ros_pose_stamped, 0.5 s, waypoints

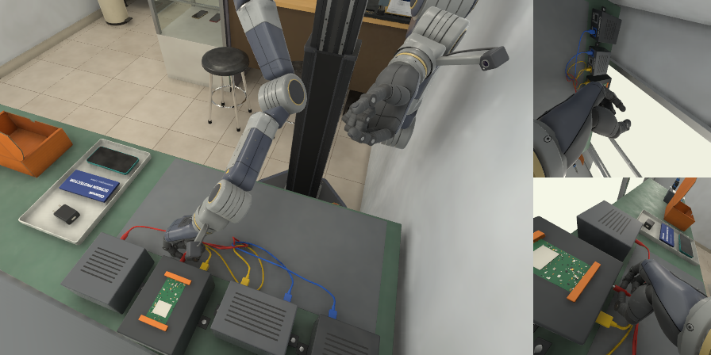R 594 -174 29, 24 6 -97, 5 -100 -5, 0, tips 18 36 105, 19 55 108, 7 45 62, -10 43 56, -22 42 51. L 462 109 442, 78 -55 28, -41 -11 91, 8, tips 15 -30 124, 16 -64 125, 6 -44 74, -10 -41 66, -21 -40 59. Base. Camera 802 85 706, -59 -18 -78, -33 94 3
right_pose: {position: {x: 0.5940, y: -0.1745, z: 0.0288}, orientation: {x: -0.992, y: -0.019, z: -0.121, w: 0.028}}
right_gripper: {position: 0.0000}
right_thumb: {thumb_x: 0.0181, thumb_y: 0.0362, thumb_z: 0.1054}
right_index: {index_x: 0.0192, index_y: 0.0555, index_z: 0.1077}
right_middle: {middle_x: 0.0066, middle_y: 0.0449, middle_z: 0.0621}
right_ring: {ring_x: -0.0103, ring_y: 0.0432, ring_z: 0.0557}
right_little: {little_x: -0.0219, little_y: 0.0418, little_z: 0.0508}
left_pose: {position: {x: 0.4622, y: 0.1089, z: 0.4420}, orientation: {x: 0.571, y: 0.184, z: 0.480, w: 0.640}}
left_gripper: {position: 0.0082}
left_thumb: {thumb_x: 0.0146, thumb_y: -0.0305, thumb_z: 0.1241}
left_index: {index_x: 0.0155, index_y: -0.0637, index_z: 0.1253}
left_middle: {middle_x: 0.0058, middle_y: -0.0437, middle_z: 0.0741}
left_ring: {ring_x: -0.0103, ring_y: -0.0405, ring_z: 0.0664}
left_little: {little_x: -0.0213, little_y: -0.0396, little_z: 0.0591}
base: {forward: 0.0000, left: 0.0000, turn_left: 0.000}

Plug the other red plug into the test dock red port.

right_pose: {position: {x: 0.6005, y: -0.1729, z: 0.0298}, orientation: {x: -0.992, y: -0.027, z: -0.124, w: 0.030}}
right_thumb: {thumb_x: 0.0212, thumb_y: 0.0595, thumb_z: 0.0892}
right_index: {index_x: 0.0240, index_y: 0.0335, index_z: 0.0886}
right_middle: {middle_x: 0.0066, middle_y: 0.0448, middle_z: 0.0621}
right_ring: {ring_x: -0.0104, ring_y: 0.0433, ring_z: 0.0556}
right_little: {little_x: -0.0220, little_y: 0.0427, little_z: 0.0499}
left_pose: {position: {x: 0.4628, y: 0.1090, z: 0.4418}, orientation: {x: 0.571, y: 0.184, z: 0.480, w: 0.640}}
left_thumb: {thumb_x: 0.0147, thumb_y: -0.0304, thumb_z: 0.1241}
left_index: {index_x: 0.0154, index_y: -0.0630, index_z: 0.1261}
left_middle: {middle_x: 0.0057, middle_y: -0.0438, middle_z: 0.0742}
left_ring: {ring_x: -0.0103, ring_y: -0.0405, ring_z: 0.0665}
left_little: {little_x: -0.0210, little_y: -0.0396, little_z: 0.0591}
base: {forward: 0.0003, left: 0.0000, turn_left: 0.001}
